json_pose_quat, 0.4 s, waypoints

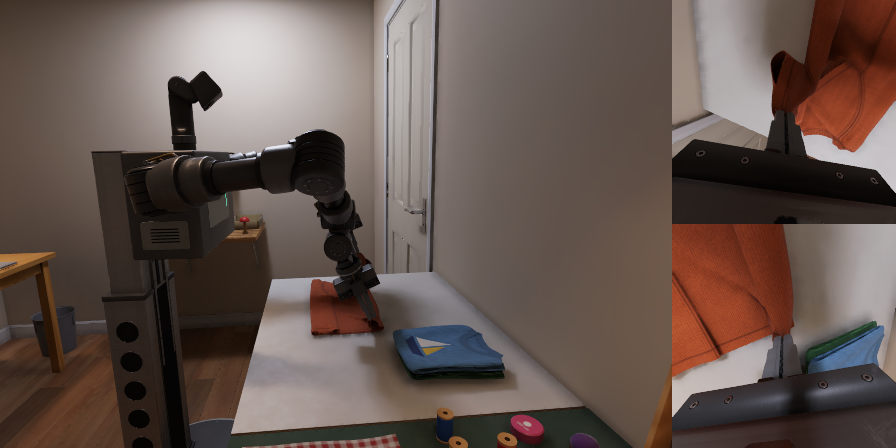R 553 -170 55, 39 2 -92, 92 4 39, 2. L 543 152 146, 35 1 -94, -94 -3 -35, 2. Base. Camera 435 -1091 468, 3 98 -18, 100 -4 -2
{"right": {"position": [0.553, -0.170, 0.055], "rotation": [0.138, 0.678, 0.708, 0.144], "gripper": 0.002}, "left": {"position": [0.543, 0.152, 0.146], "rotation": [0.128, -0.708, 0.683, -0.125], "gripper": 0.002}, "base": [0.000, 0.000, 0.000]}

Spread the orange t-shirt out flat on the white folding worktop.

{"right": {"position": [0.538, -0.170, 0.057], "rotation": [0.169, 0.673, 0.699, 0.172], "gripper": 0.000}, "left": {"position": [0.510, 0.152, 0.131], "rotation": [0.166, -0.702, 0.674, -0.159], "gripper": 0.005}}
